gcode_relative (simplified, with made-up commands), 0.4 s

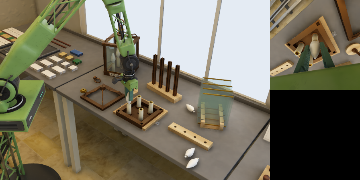R 663 137 109, 0 0 -100, -50 87 0, 31. Base. Camera 668 -1189 1029, 2 84 -54, 100 -1 2

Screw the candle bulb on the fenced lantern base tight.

G91 G1 X0.0 Y0.0 Z0.0 A0.1 B0.1 C-0.3 S42.4
